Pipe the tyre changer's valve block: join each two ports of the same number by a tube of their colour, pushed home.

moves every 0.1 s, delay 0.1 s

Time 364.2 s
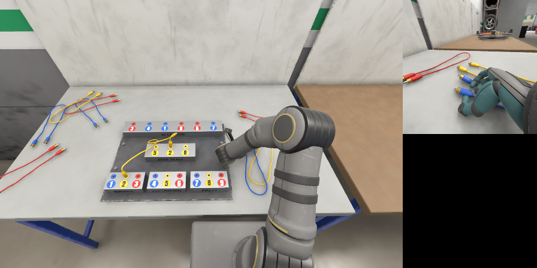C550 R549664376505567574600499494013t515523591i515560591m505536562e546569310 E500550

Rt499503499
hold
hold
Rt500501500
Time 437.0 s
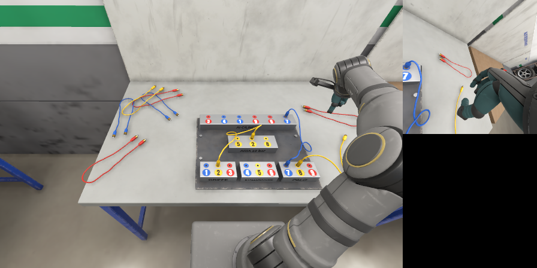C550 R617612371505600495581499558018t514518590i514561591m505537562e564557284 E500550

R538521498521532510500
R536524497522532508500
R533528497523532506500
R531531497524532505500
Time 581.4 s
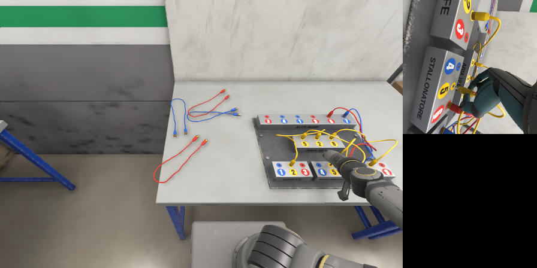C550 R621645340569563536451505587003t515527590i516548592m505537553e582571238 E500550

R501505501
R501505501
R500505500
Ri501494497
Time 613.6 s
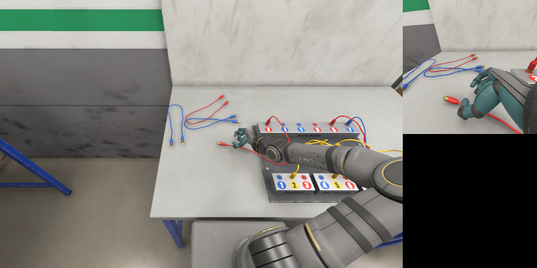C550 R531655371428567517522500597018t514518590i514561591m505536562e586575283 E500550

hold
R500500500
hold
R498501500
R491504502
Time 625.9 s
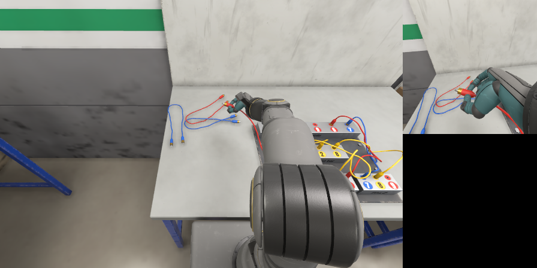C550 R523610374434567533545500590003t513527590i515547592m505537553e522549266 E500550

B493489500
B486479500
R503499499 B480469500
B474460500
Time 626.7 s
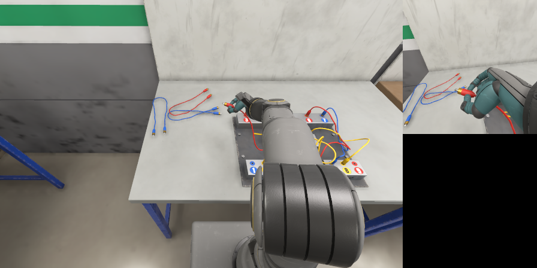C550 R523610374434567533545500590003t513527590i515547592m505537553e520549268 E500550

B462441500
B463443500
B465447500
B469452500
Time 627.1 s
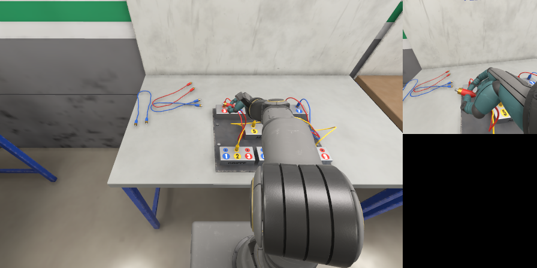C550 R523610374433567533545500590003t513527590i515547592m505537553e519549268 E500550

B474459500
B479467500
B485477500
B491487500
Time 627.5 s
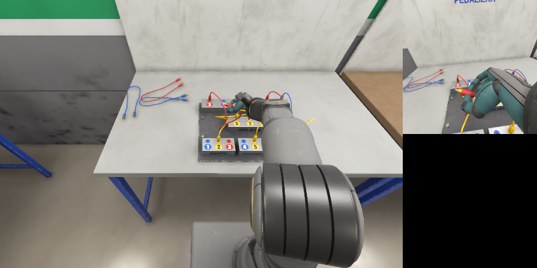C550 R523610374433567533544500590003t513527590i515547592m505537553e520549268 E500550

hold
hold
hold
hold
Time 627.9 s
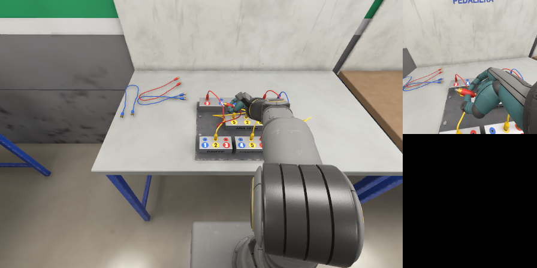C550 R523610374433567533544500590003t513527590i515547592m505537553e522549266 E500550

hold
hold
hold
R503500499501498503500
R505500497502496505500
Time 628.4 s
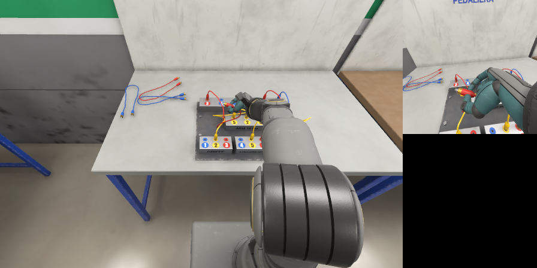C550 R523610374433567533544500590003t513527590i515547592m505537553e522549267 E500550

R508500496503495507500
R508501495503494508500
R508502496503494507500
R506504497503494506500
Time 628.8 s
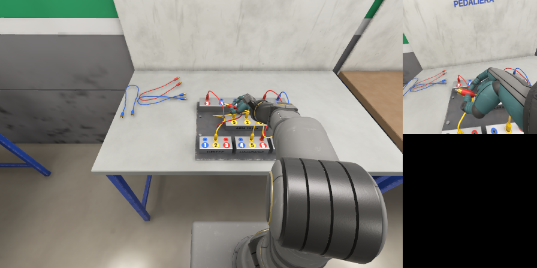C550 R524610373426560531539500592003t513527590i515547592m505537553e528548268 E500550

R505505498502494504500
R504506499501494502500
R503506499500494501500
R502506500500494501500
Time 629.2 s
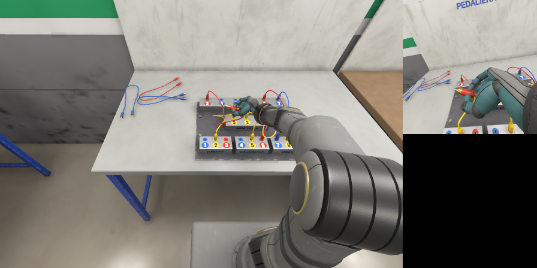C550 R525611372423557528534500594003t513527590i515547592m505537553e534548269 E500550

R502506500500494500500
R502506500500494500500
R501506500500494500500
R501506500499494500500
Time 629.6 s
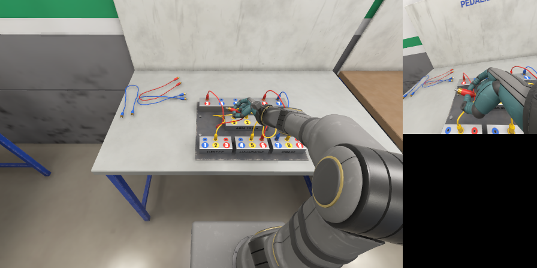C550 R526613372421557523528500596003t513527590i515547592m505537553e542548270 E500550

R501506501499494500500
R502506501499494500500
R502505501500494500500
R501505501500494499500
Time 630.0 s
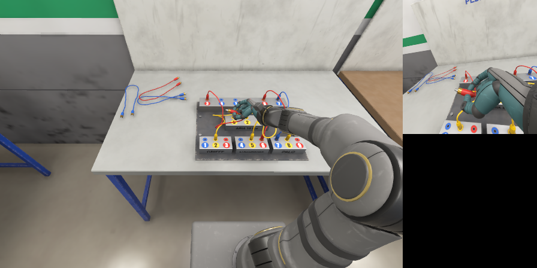C550 R526615372420557516521501598003t513527590i515547592m505537553e550549272 E500550

R500505501500494497500
R500505501499494493500
R500504501499494489500
R499504501498494486500
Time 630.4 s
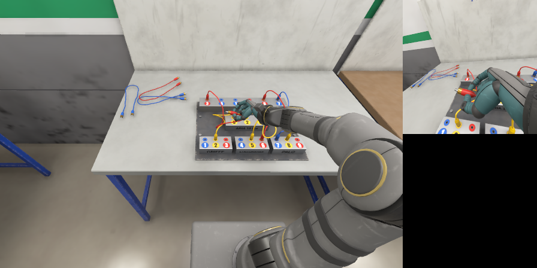C550 R526617371422562511514500599003t513527590i515547592m505537553e553550274 E500550

R499503501499495484500
R499503501499495482500
R499504500499494480500
R498504501499494478500
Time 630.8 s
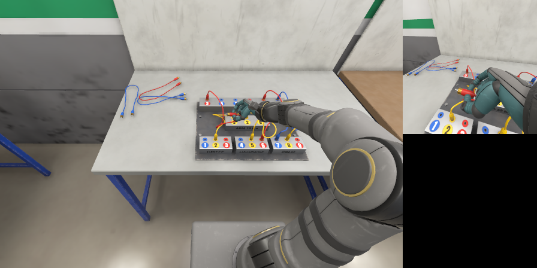C550 R526619371432573506509500600003t513527590i515547592m505537553e550550274 E500550

R498504501499494476500
R498503501500494475500
R498503501501494473500
R497504500501494471500
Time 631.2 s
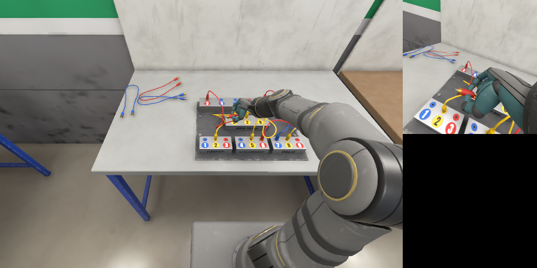C550 R526621371455589501501499600003t513527590i515547592m505537553e544549273 E500550

R497504500502494470500
R496504500502494468500
R497505500503494467500
R496505500504494466500
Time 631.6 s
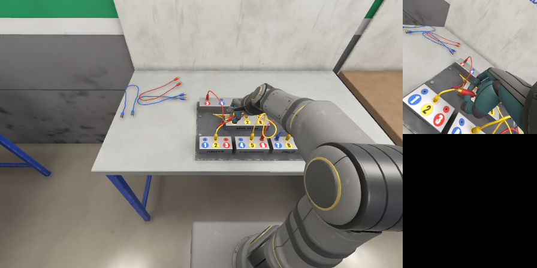C550 R526622371482598501496499600003t513527590i515547592m505537553e540548272 E500550

R496506500505494465500
R496506500506494464500
R496507500507493463500
R496508501508493462500
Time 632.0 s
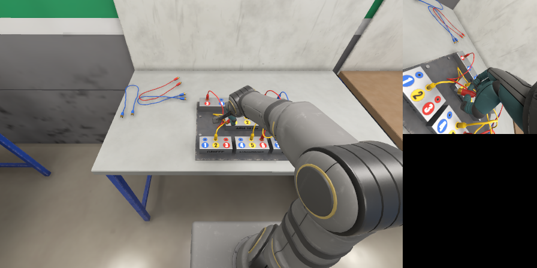C550 R526625371519598504488498599003t513527590i515547592m505537553e538548272 E500550

R496508501509493461500
R496509501510494462500
R497512501510494465500
R497517502509495471500
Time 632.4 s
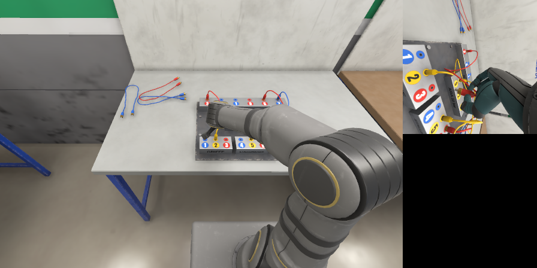C550 R526628371555582514480497598003t513527590i515547592m505537553e538549277 E500550

R498524502507496481500e507513536
R498529501
R500530501
R500529500
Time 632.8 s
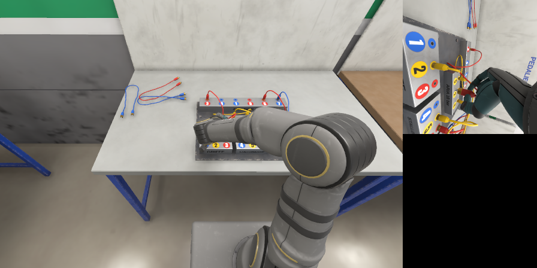C550 R526634371570568521475495597003t513527590i515547592m505537553e540552287 E500550

R501525500
R501521500
R501514500
R501508500
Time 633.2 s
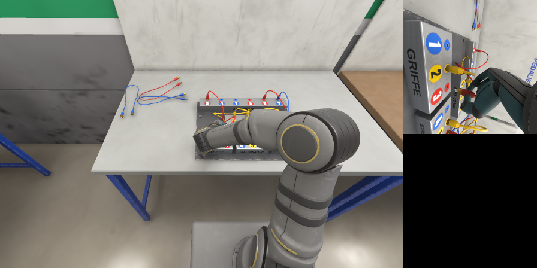C550 R525642371570568522475494597003t513527590i515547592m505537553e541556294 E500550

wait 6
R501499500
hold
hold
hold
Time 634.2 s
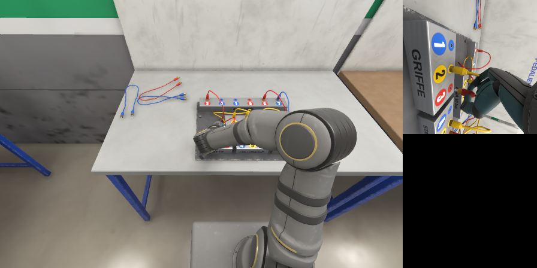C550 R526643371570568522475494597003t513527590i515547592m505537553e541557295 E500550

hold
R501501501
R501503501
R500505501500500501500
R500506500
R500506500
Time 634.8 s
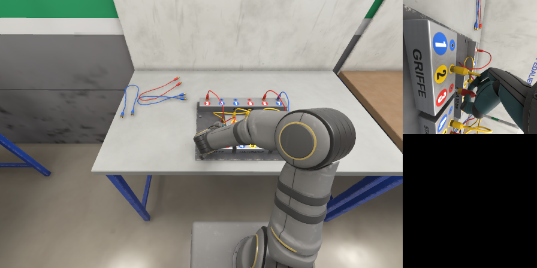C550 R526644371570568522475494597003t513527590i515547592m505537553e541557296 E500550

R500505500
R500505500
R501504500
R501505500
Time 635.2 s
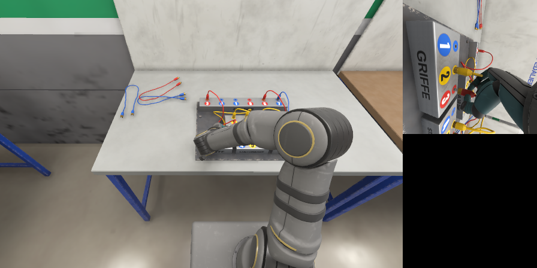C550 R525646371570568522475494597003t513527590i515547592m505537553e541558297 E500550

R501505500
hold
R501503500499500500500
hold
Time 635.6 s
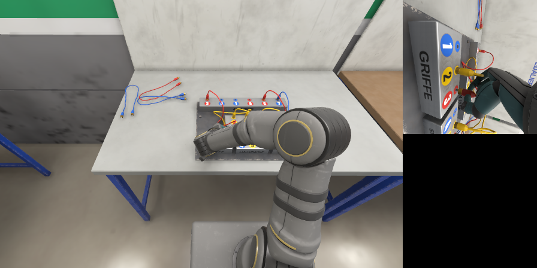C550 R525647371570568522475494597003t513527590i515547592m505537553e541558298 E500550

hold
hold
R501502500
hold
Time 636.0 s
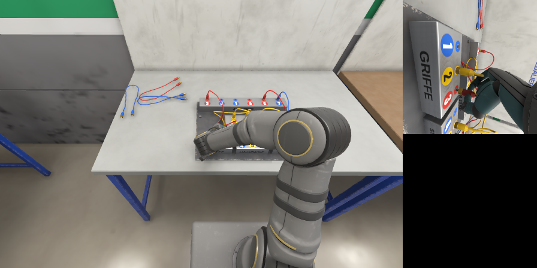C550 R526647371570568522475494597003t513527590i515547592m505537553e541558298 E500550

R501503500t504517491i504484489m500501500
R501504499t504519490i504482488
R501506499m500501499
R501508498
Ri504481487
hold
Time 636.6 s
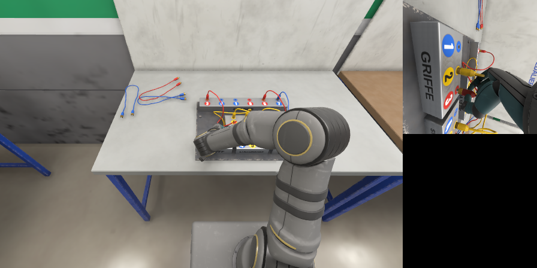C550 R525648371570568522475494597003t512528590i515548592m505538553e541559299 E500550

R501506499
hold
hold
hold
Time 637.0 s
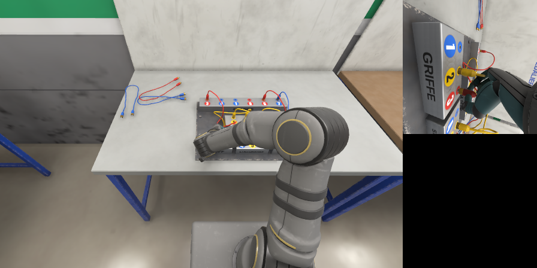C550 R525648371569569522475494597003t512528590i515548592m505538552e541559299 E500550

hold
hold
R502506498t506525483i506475479
R502508498t507527481i507474476
R502509498t507527480i507474475
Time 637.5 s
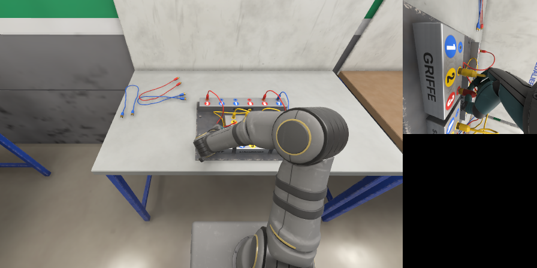C550 R525648371569569522475494597003t512528590i515548592m505538552e541559299 E500550

R502510497t507527480i507473475
R502510498
hold
hold
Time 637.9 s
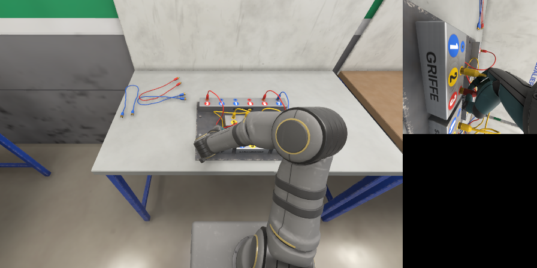C550 R525649371569569522476494597002t511529589i515549593m505538552e541559300 E500550

hold
R501503499
R501500501i507472476
R501499501t506520488i505479483m500499502
R501499501500500499500t503504498i501496495m500499505
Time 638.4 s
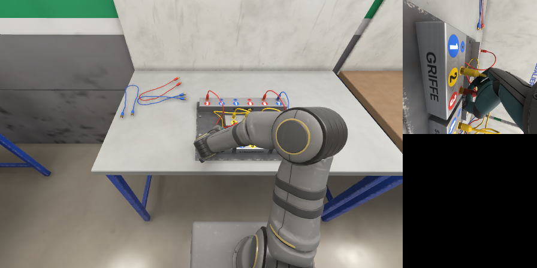C550 R525649371569569522476494597002t512529589i515549593m505538552e541559299 E500550

Rt502491502i499510499m500498507
Rt502488502i499513499m500500505
Rt501486502i498514500m500500505
Rt501493500i499510500m500500504
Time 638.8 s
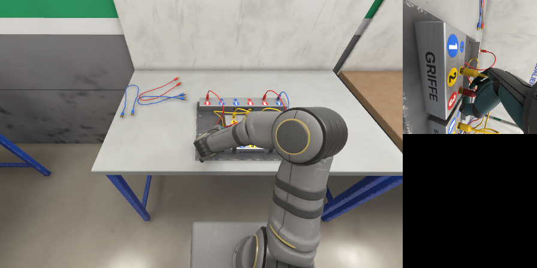C550 R526649371570568522476494597014t514521591i514558591m505537559e541559299 E500550

Rt500499499i499503500
Ri500498500
R499498500m499501503
R496495499
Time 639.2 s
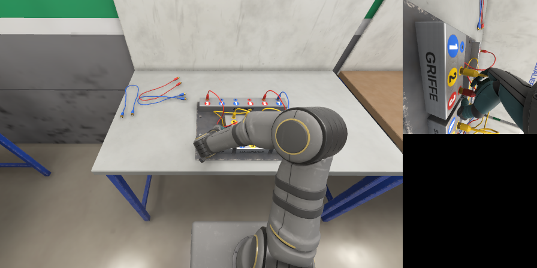C550 R526649371570568522475494597019t514518591i514562591m506536561e541559299 E500550

R489487497
R482477495
R477462494m500500499
R475449494e493483470
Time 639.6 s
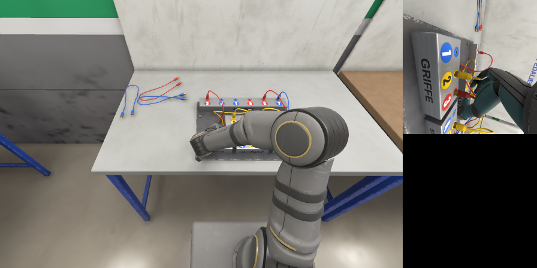C550 R522644370570568522476494597019t514518591i514561591m505537564e540558297 E500550

R478439494e493481463
R483436495
R488439496
R492447498
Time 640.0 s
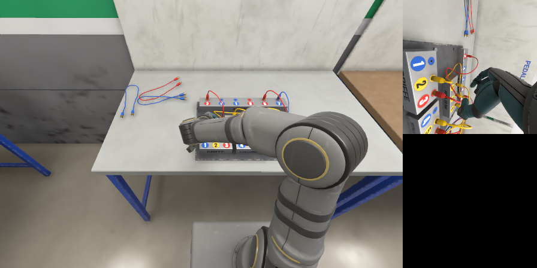C550 R515624368570568522476494597018t514518591i514561591m505537563e537551284 E500550

R495463499
hold
hold
hold
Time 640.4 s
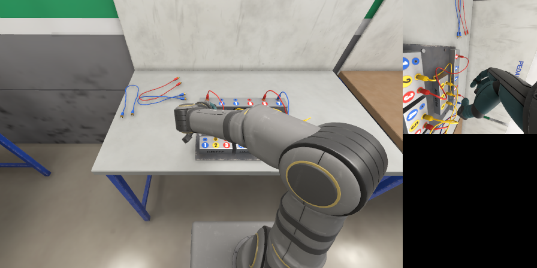C550 R513615368570568522475494597018t514518591i514561591m505537563e536549279 E500550

hold
hold
B501502500
B506509500
B512519500
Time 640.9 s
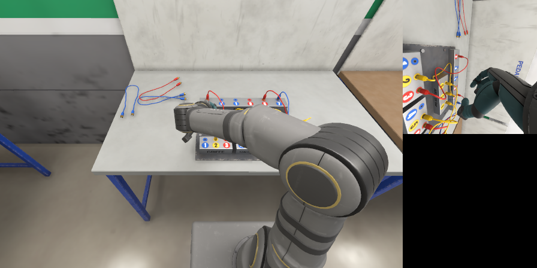C550 R513615368570568522475494597018t514518591i514561591m505537563e535549278 E500550

B519529500
B525538500
B530546500
B533552500
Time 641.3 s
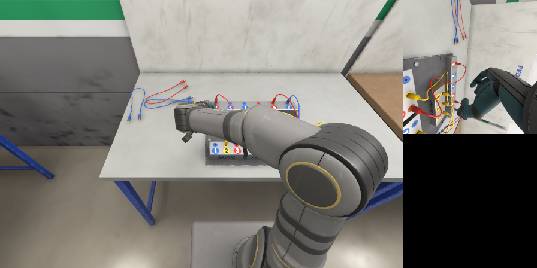C550 R513615368570568522475494597018t514518591i514561591m505537563e537549277 E500550

B536557500
B537559500
B538559500
B537557500
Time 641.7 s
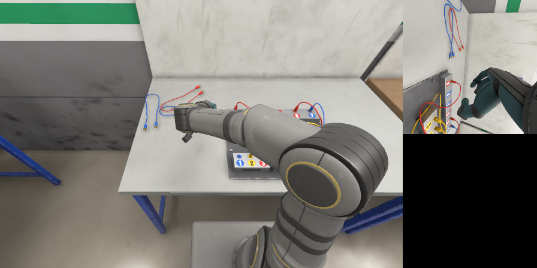C550 R514615368570568522475494597018t514518591i514561591m505537563e536549278 E500550

B535554501
B531549501
B527542500
B521534500
